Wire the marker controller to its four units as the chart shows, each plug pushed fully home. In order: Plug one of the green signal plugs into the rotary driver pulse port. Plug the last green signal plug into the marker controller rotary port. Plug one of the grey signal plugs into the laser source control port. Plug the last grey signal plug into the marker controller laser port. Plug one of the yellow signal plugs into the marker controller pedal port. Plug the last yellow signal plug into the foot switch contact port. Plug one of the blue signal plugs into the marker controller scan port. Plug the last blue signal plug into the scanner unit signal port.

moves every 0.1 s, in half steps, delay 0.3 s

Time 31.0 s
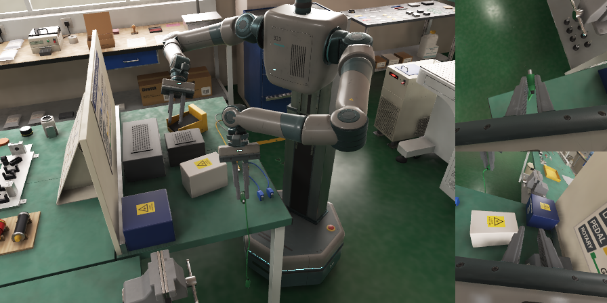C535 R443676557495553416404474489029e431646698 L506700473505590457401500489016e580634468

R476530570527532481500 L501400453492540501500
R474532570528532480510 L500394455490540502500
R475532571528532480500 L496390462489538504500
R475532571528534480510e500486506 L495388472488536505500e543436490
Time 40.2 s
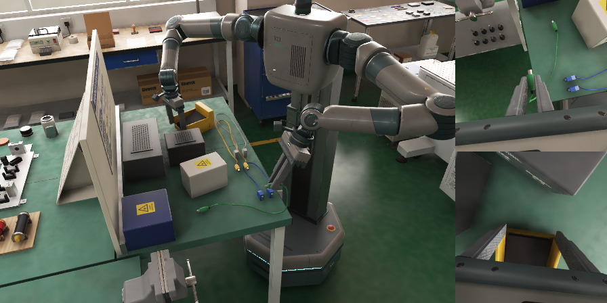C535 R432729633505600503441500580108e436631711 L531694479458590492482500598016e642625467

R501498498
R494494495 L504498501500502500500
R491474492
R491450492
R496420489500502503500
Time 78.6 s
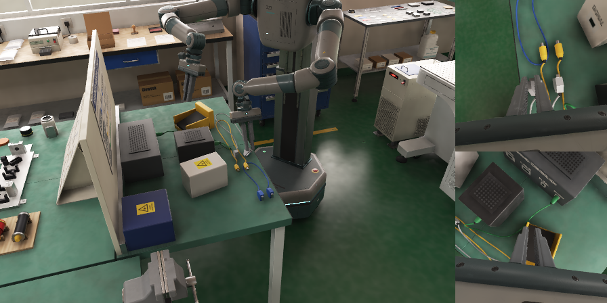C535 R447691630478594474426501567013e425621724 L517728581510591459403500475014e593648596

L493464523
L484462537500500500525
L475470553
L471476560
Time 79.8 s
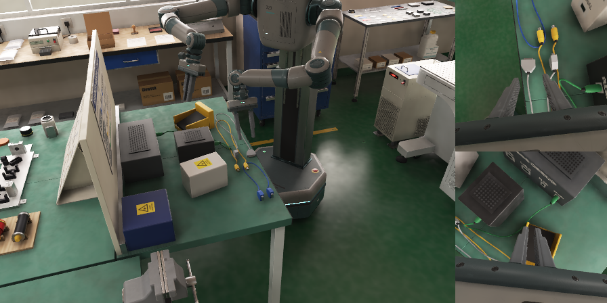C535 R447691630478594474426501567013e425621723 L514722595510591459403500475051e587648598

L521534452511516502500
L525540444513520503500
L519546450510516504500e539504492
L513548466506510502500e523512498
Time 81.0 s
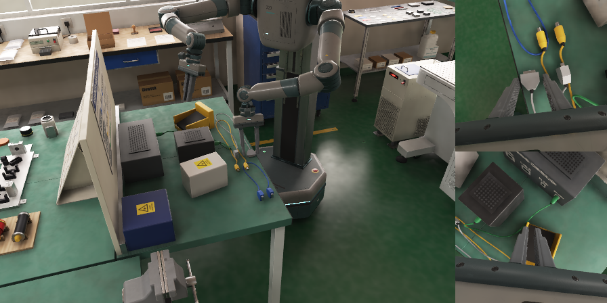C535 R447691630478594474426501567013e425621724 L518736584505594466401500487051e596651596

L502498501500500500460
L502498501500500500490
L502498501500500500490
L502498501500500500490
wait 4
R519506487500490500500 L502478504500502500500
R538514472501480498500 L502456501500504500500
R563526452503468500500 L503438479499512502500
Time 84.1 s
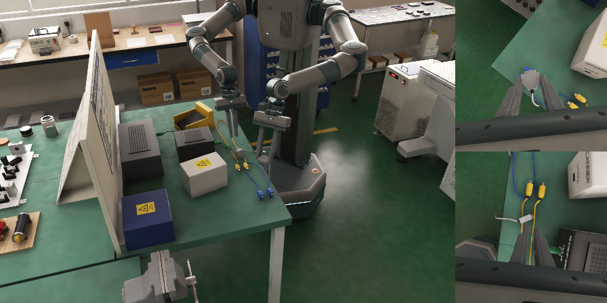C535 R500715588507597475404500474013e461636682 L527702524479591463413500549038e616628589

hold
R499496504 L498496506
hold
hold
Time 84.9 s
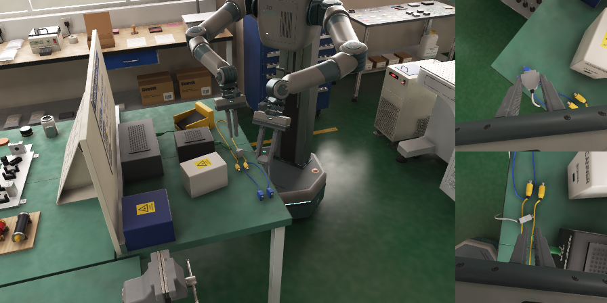C535 R500715588507597475404500474013e461636682 L527702525479591463413500549038e616628589

hold
hold
hold
hold
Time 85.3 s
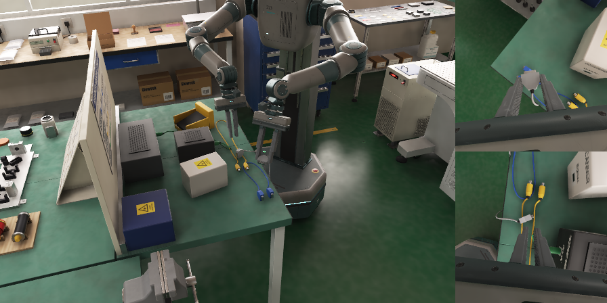C535 R500715588507597475404500474013e461636682 L527702525479591463413500549038e616628589

hold
hold
hold
hold
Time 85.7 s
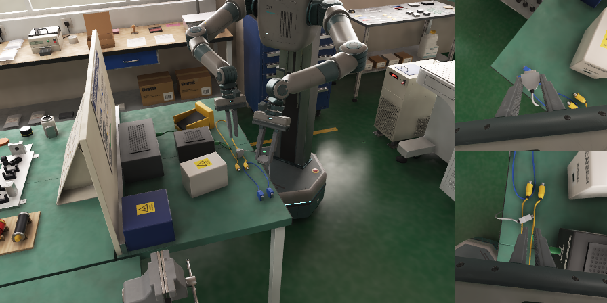C535 R500715588507597475404500474013e461636682 L527702525479591463413500549038e616628589

hold
hold
R498476506
R498456509500504500500
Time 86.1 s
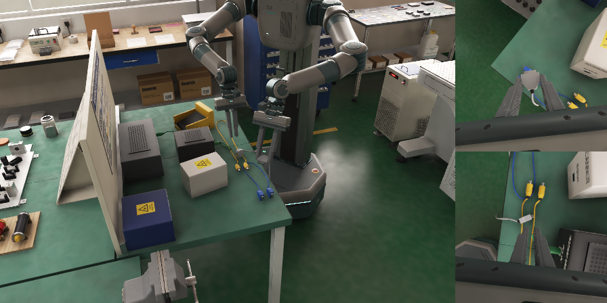C535 R500715588507597475404500474013e461636682 L527702525479591463413500549038e616628589

R496436510500516500500
R497434513500530500500
R496440510500540500500
R499452507500544500500
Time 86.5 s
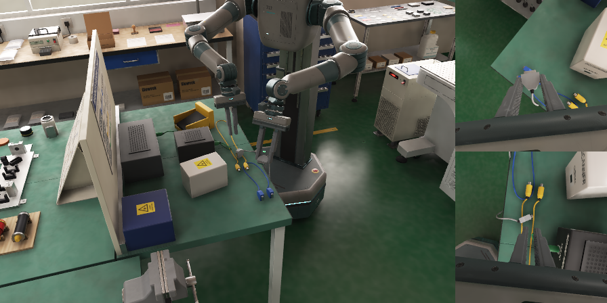C535 R499712588507597475403500474013e460634682 L527702524479591463413500549038e616628589

R507474504500546500500
R514492502500546500500
R520510499500546500500
R523522498500548500500
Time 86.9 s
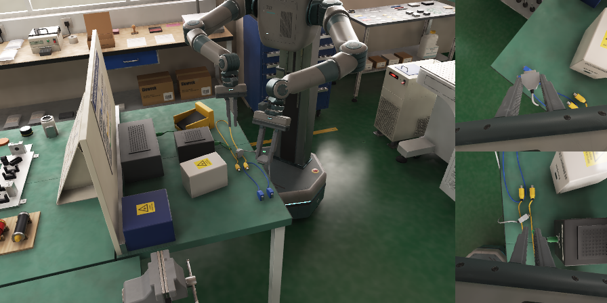C535 R499701590501597474400500497013e458628683 L527702525479591463413500549038e616628589

R524530497500548500500
R527532497500548500500
R525532495499546502500
R528530495499546502500
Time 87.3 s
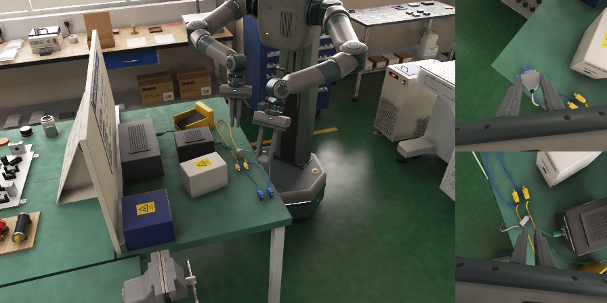C535 R502703589494597475403500524013e462628680 L527702525479591463413500549038e616628589

R527530497499546502500
R527530497500546500500
R524528497500540500500
R520524499500534500500
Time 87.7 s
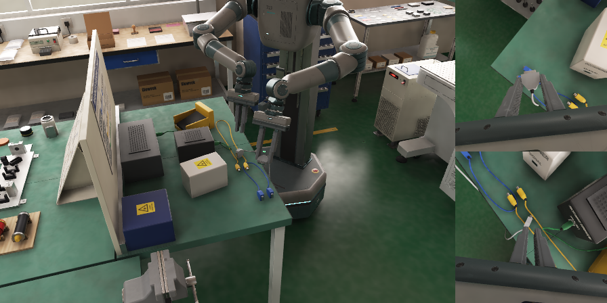C535 R506708588488597477411500547013e470631676 L527702525479591463413500549038e616628589

R511514502499522502500
hold
hold
hold
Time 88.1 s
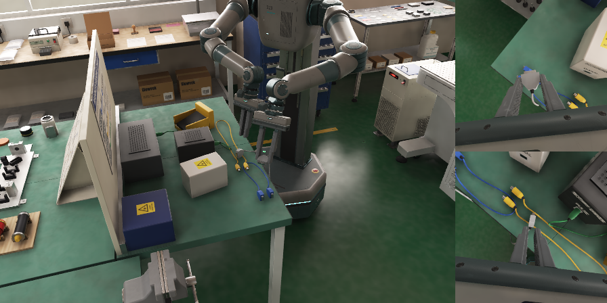C535 R511714587483597481427500568013e478635672 L527702524479591463413500549038e616628589

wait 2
L497476500500504500500
L493454499499506502500
L490428496497508503500
L487418497497510503500
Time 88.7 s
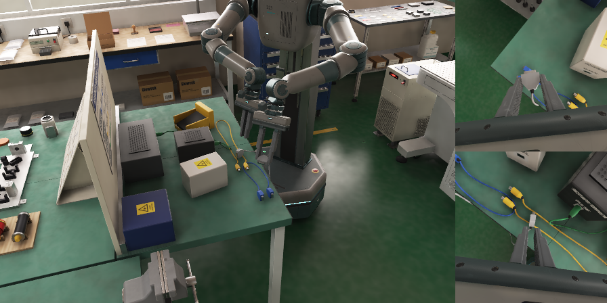C535 R511714587481596481429500570013e479636672 L527702525479591463413500549038e616628589

L487410494496510502500
L485406492497510503500
L485406492496510502500
L487406494497512503500
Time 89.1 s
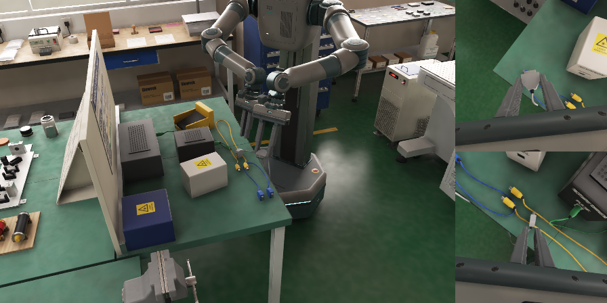C535 R511714587482596481429500570013e479636672 L525693524476590463415500553038e617625589

L486406495496512502500
L486404495496512505500
L484404494495510503500
L485406492495510503500
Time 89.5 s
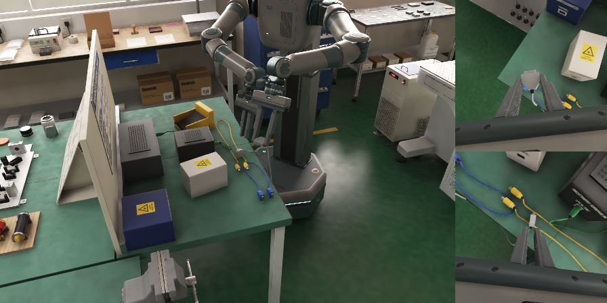C535 R511714587482596481429500570013e479636672 L523678522473589463419500558038e616618589

L484404494496510502500
L486406495497512503500
L484404494497512503500
L486406495497512503500
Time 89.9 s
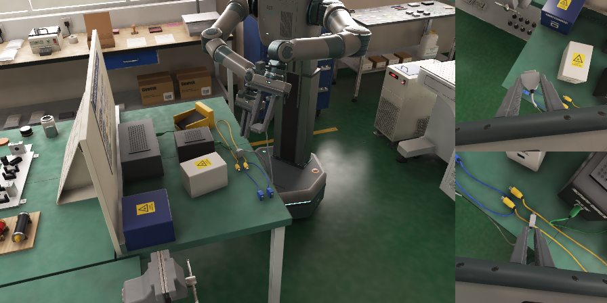C535 R511714587481596481429500570013e479636672 L520662520469587463423500563038e615612589

L486404495495510503500
L486408495495510503500
L488420495496508502500
L490436496496508502500
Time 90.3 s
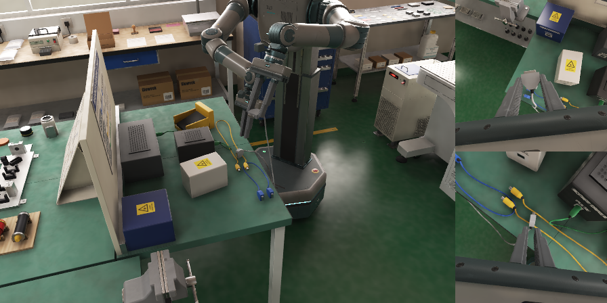C535 R511714587481596481429500570013e479636672 L518647518465586464427499569038e612605589

L493460502
hold
hold
hold
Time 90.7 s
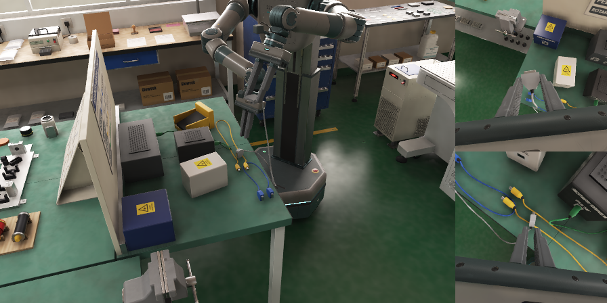C535 R511714587481596481429500570013e479636672 L516633517462585464431500572038e608599590

hold
R487506494501500498500
R473516485501502498500
R460530473501502496500
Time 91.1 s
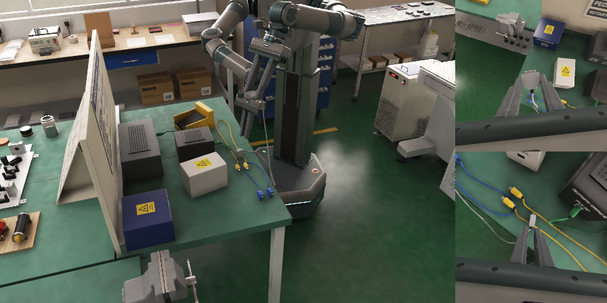C535 R511714587481596481429500570013e479636671 L515631517461585463432500573038e607598591

R454538471501502496500
R461544474
R472546483
R487544494
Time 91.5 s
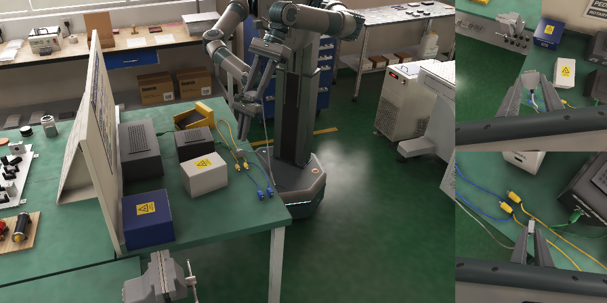C535 R507718583483597483429500571013e481637671 L515631517461585463432500573038e607598591

R494540500
R499524502
hold
R504506498
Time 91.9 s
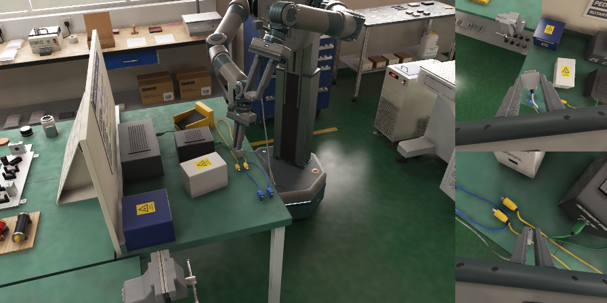C535 R502726580484597483430500571013e485641671 L515631517461585463432500573038e608598591

R512508492
R519510485
R521512482
R520514483
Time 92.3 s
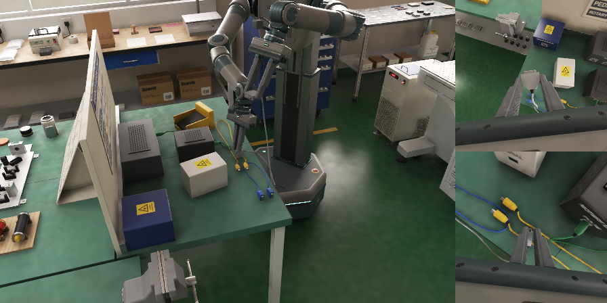C535 R503727579484597482429501571013e486643670 L516631517461585463432500573038e607598591

R520510483
R519508485
R518510489 L500494506500500500500
R514496496
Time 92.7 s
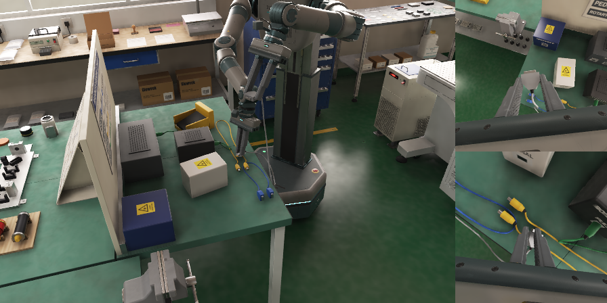C535 R506729576484597483430501571013e494644668 L516631517461585464432500573038e607598591

R512478505499500502517
R514464520
R520462538500502500523
R531468556
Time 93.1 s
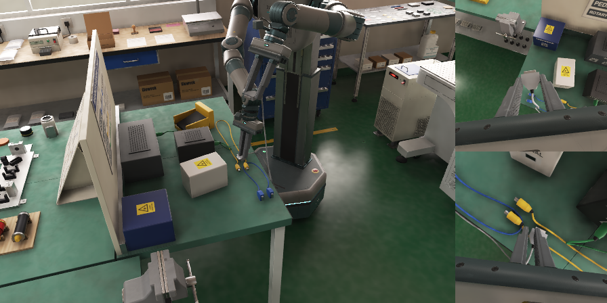C535 R509731573484597483430501571013e502645666 L516631517461585464432500573038e607598591

R535472563
R535480560
R529484549
R518490531 L502498504
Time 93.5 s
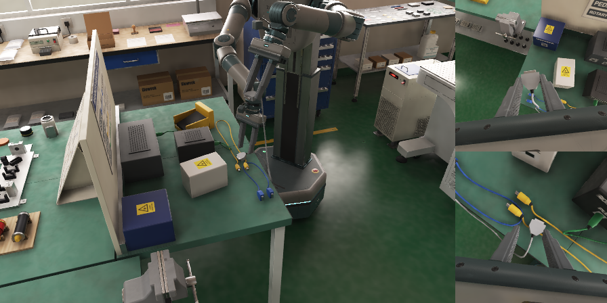C535 R513725579483597483430501571051e493642668 L515631517461585464432500573038e607598591

hold
R502498507
hold
hold
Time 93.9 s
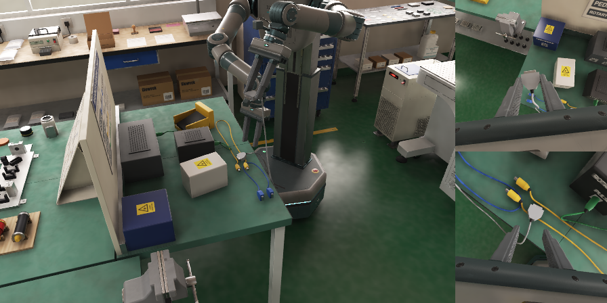C535 R517723586483597483430501571051e486641670 L516631517461585464432500573038e607598591

hold
R491504498501508493500
R481510491499516486500
R469516484500526479500
R465520480501532474500
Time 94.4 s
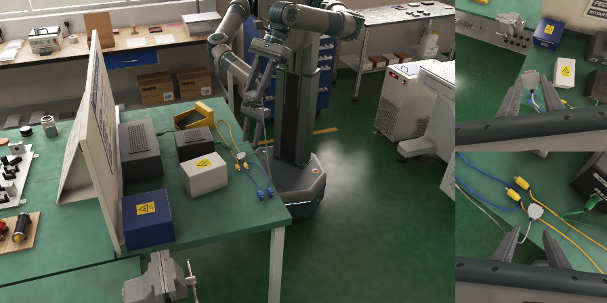C535 R517723586483597483430500572051e486641670 L516631517461585464432500573038e607598591

R464522477501534472500
R467524477500532473500
R472532481499526480500
R478540486501516487500
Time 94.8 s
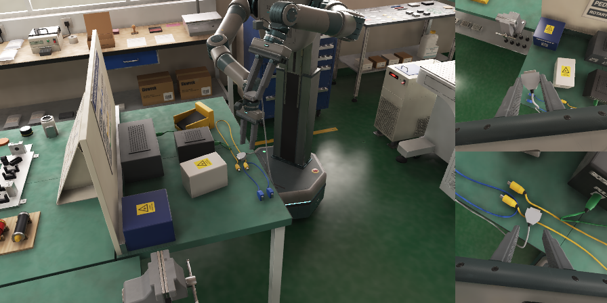C535 R513726583491599485440506580051e486643671 L516631517461585464432500573038e607598591

R488542492500508494500
R495536496
R500524500
hold
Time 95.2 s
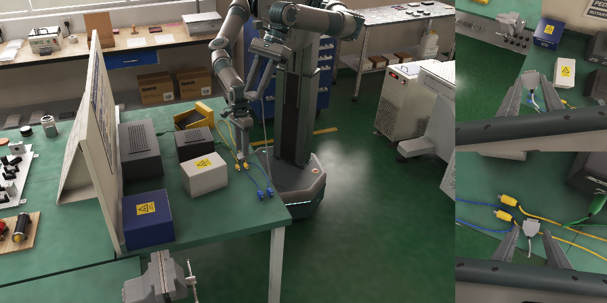C535 R508731579502599487455513588051e489647671 L515631517461585464432500573038e607598591

R499506502499500502460
R499506502497500500460
R499506502497500500460
R500504503497500500490
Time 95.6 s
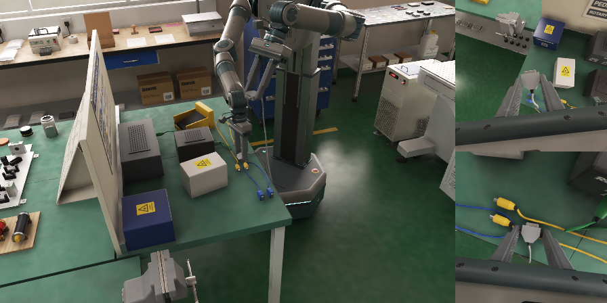C535 R508736578503599487456513589051e494649670 L516631517461585464432500573038e607598591

R500504503498500499490
R500504503498500499490
hold
hold
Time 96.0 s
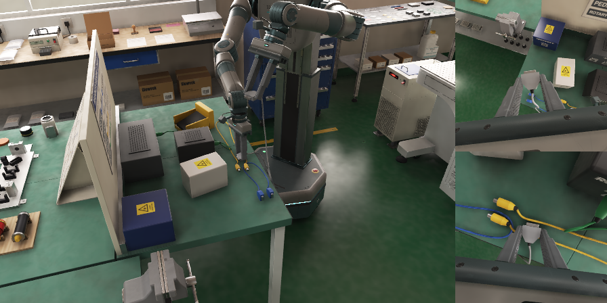C535 R508736578503599487456513589039e494649670 L516631517461585464432500573038e607598591

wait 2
R500484506 L503494503499498502500
R501462511 L506492502
R498436514499498502500 L506490502497496503500e506494500
R494416519497498503500 L506486505497496503500
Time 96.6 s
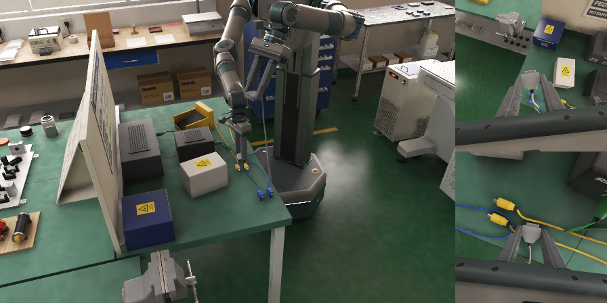C535 R508736578503599487456513589039e495649669 L516631517461585464432500573038e607598591

R484398521496494507500 L508486507497496503500
R475382523495490512500 L509486505497496503500
R465370522495486514500 L509488505497496503500
R460362521494484516500 L509488502497496503500
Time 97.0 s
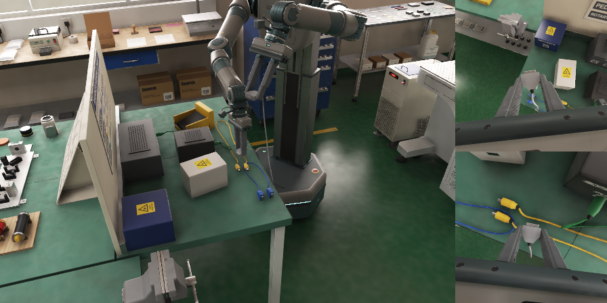C535 R507728579502599486455513588039e486646671 L516630516461584462430500572038e609597591

R458358521493484518500 L509488502497496503500
R455356521493484518500 L510486504497494503500
R449356522494484519500 L510484504495494503500
R443358519494484519500 L513484503495494503500
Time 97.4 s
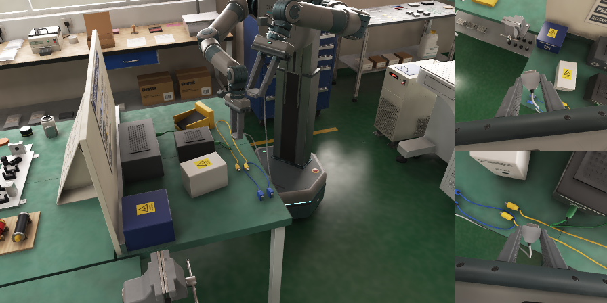C535 R502708582496598482448513585039e474634674 L518628516461583460429500570038e612597591

R437362517493484518500 L513484503495494503500
R430366516493484518500 L513486503497494503500
R423368515494486516500 L510486504497494503500
R420370512494486516500 L509486502497494503500
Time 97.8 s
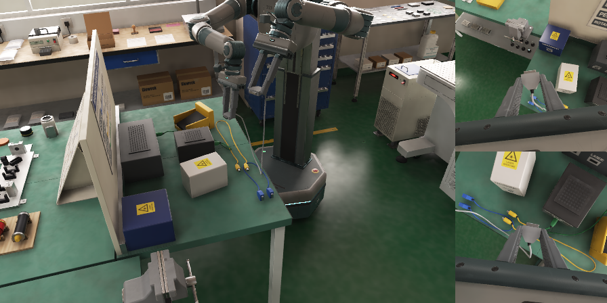C535 R494684585487596477439511579039e465619678 L519626516460581457426500568038e615597590

R417372513494486516500 L509486502497494503500
R419372514493486518500 L509488502496496502500
R419372514491486516500 L509490502496496502500
R419372514492488515500 L507490504
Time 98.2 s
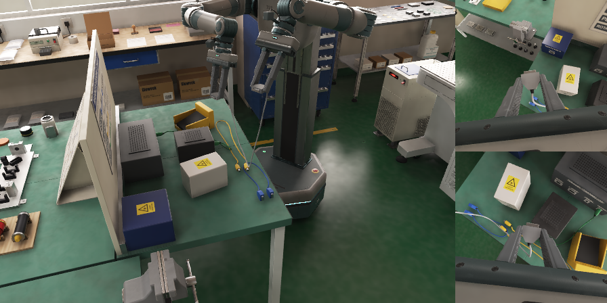C535 R482662587480594471432508573039e458606683 L521624516460579454424500565038e618596591

R422378514492488515500 L507490504497498503500
R426388512494488513500 L505490504497498503500
R441408510495490512500 L506490502497496503500
R457432507496494510500 L506490502
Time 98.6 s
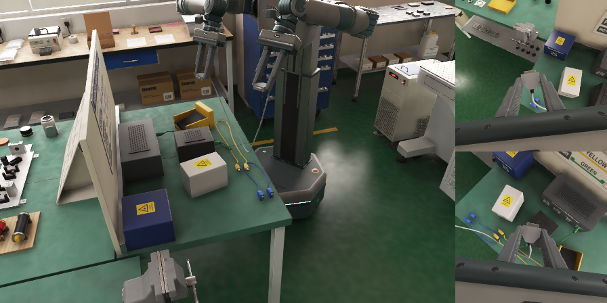C535 R468641588474590465425504566039e452595690 L523623516461578451422500563038e620596591

R476460506498496506500
hold
hold
hold
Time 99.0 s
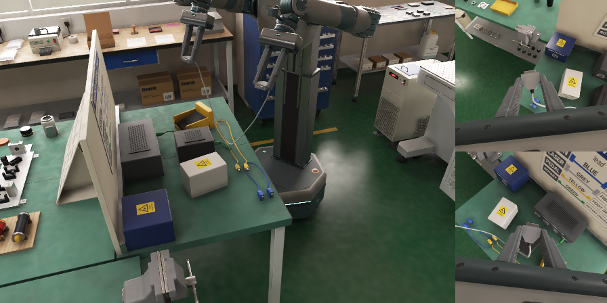C535 R458625589471587461421501562039e450587694 L524622516460577450421500562038e621596591

hold
hold
hold
hold
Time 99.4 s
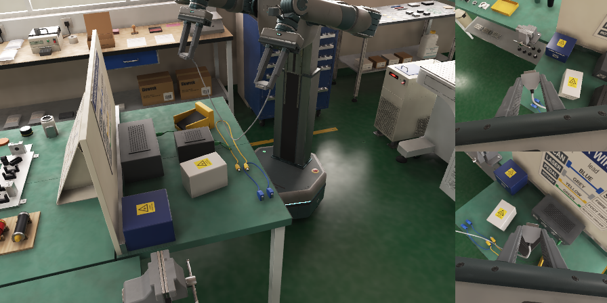C535 R456623589470587460421500561039e450585695 L524622515461577450421500562038e621596591

R500498506 L500496506
hold
hold
hold
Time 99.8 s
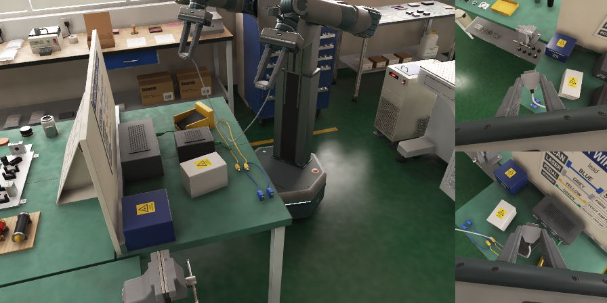C535 R456623590470587460421500561039e450585695 L524622516460577450421500562038e621596591

hold
hold
hold
hold
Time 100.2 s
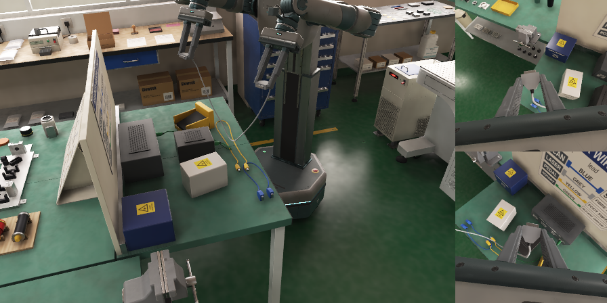C535 R456623590470587460421500561039e450586695 L524621516460577450421500562038e622596591

B502504497
B505511491
B509521484
B513529478
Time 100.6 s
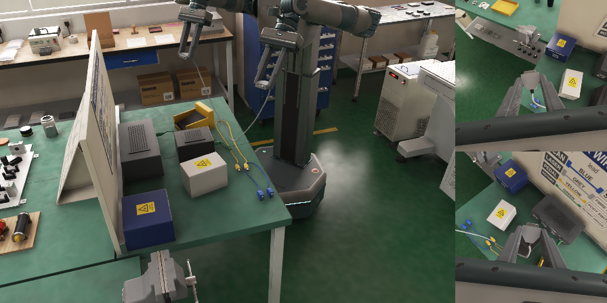C535 R456623590470587460421500561039e450586695 L524621516460577450421500562038e622596591

B517537472
B521543466
B524549461
B526554457
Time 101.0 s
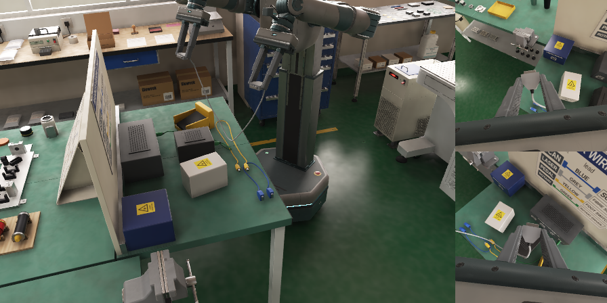C535 R453623589468587461423501564039e452586693 L518621512459577451424500565038e619596582

B528559454
B530562451
B532564450
B532565449
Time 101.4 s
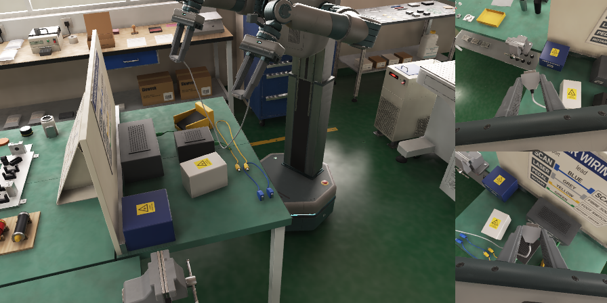C535 R447623583464587465431500572039e457586688 L503622499453577456431500573038e610596559

B532566449
B531565449
B530562451
L502496507 B529558454
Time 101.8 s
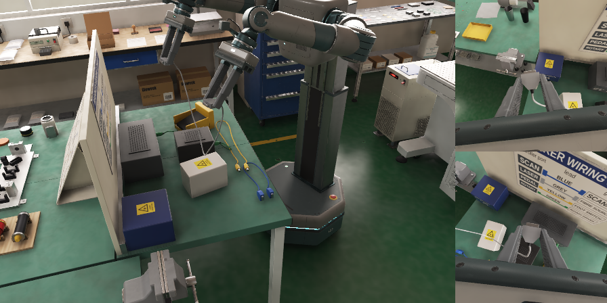C535 R438623577459587471442500581039e462586680 L481621486448577463442500582038e596596530

B527554457
B523549461
B520542467
B517535473
